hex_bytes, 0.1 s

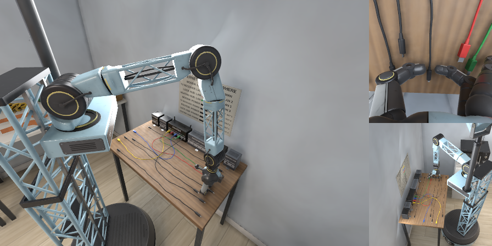R 184 876 618, 1 100 3, 61 -3 79, 19, tips 0 -22 158, 30 124 157, 0 20 160, -30 124 157. Base. Camera 881, 3 55 83, 100 -5 0

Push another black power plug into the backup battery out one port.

800800800800800800E4680081C8018008008008007EB7FD800800800800800800
